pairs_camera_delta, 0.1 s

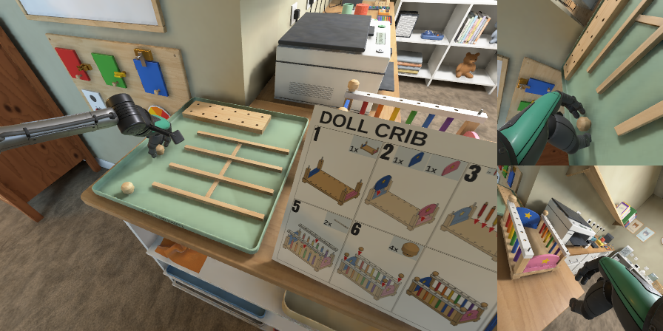R 636 -39 371, -3 47 88, -21 -87 46, 34, tips 15 22 124, 24 71 125, 6 71 125, -10 40 66, -21 39 60. L -263 -52 672, -30 60 74, -24 70 -67, 37, tips 15 -21 125, 24 -73 126, 6 -73 125, -10 -40 66, -21 -39 60. Base. Head 11 34. Camera 457, -4 -70 -71

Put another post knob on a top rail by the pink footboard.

R: position x=+0 y=+0 z=+0 grip=-1 thumb thumb_x=+0 thumb_y=+0 thumb_z=+0 index index_x=+0 index_y=+0 index_z=+0 ring ring_x=+0 ring_y=-1 ring_z=+0 little little_x=+0 little_y=+0 little_z=+0 | L: position x=-2 y=+0 z=+0 rotation rx=-2.1 ry=+6.4 rz=-6.3 grip=+1 thumb thumb_x=+0 thumb_y=+0 thumb_z=+0 index index_x=+0 index_y=+0 index_z=+0 middle middle_x=+0 middle_y=+0 middle_z=+0 ring ring_x=+0 ring_y=+0 ring_z=+0 little little_x=-1 little_y=+0 little_z=-1 | base forward=+0 left=+0 turn_left=+0.0
